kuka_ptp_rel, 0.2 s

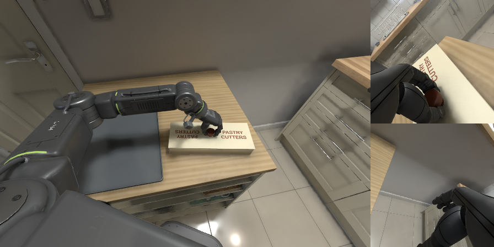R joints -6 124 23 118 -78 57 -136, 465 -294 321, 0 0 -100, 100 0 0, 81, tips 13 -10 103, 18 89 104, 3 90 105, -11 90 102, -24 88 86. L joints 67 41 -78 108 77 -55 -6, 475 37 61, -1 -2 -100, -35 94 -2, 19, tips 13 -21 104, 20 -53 106, 5 -53 105, -9 -36 47, -18 -35 42. Torso joints 705. Base. Head 18 51. Camera 124 23 530, 60 20 -77, 32 -95 0

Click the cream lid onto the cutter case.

R: PTP_REL {A1 -0.16, A2 0.07, A3 0.06, A4 -0.14, A5 0.06, A6 -0.05, A7 -0.07}
L: PTP_REL {A1 -0.29, A2 -0.15, A3 -0.10, A4 -0.52, A5 -0.03, A6 0.28, A7 -0.44}
L: GRIP(4.1)
